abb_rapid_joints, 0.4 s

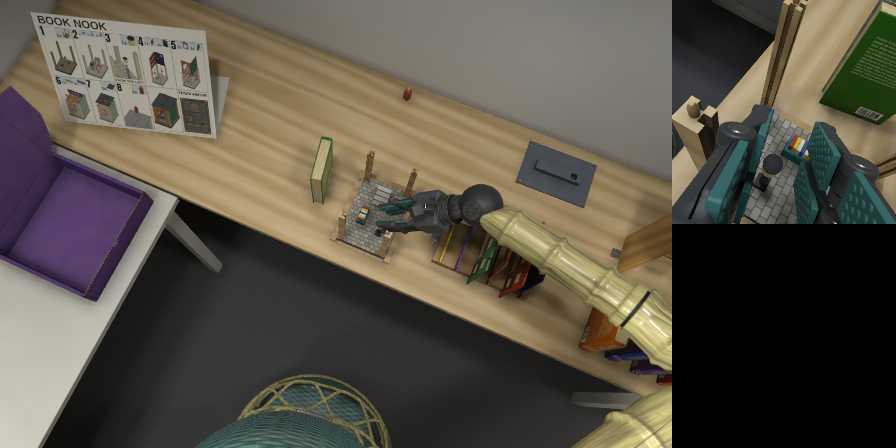R joints 77 51 82 110 114 42 -57, 644 -41 159, -9 72 -69, 99 12 0, 27. Torso joints 765. Base. Camera 251 -23 1332, 28 8 -96, 27 -96 0
MoveAbsJ [76.5,50.7,81.8,110.5,113.7,41.5,-56.5], vmax, fine, tool0;
g_MoveTo 27.3;
Set_torso [765.1];
Set_base [0.0,0.0,0.0];

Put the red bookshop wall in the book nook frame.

MoveAbsJ [83.3,57.4,81.2,116.3,110.3,42.4,-44.4], vmax, fine, tool0;
g_MoveTo 23.6;
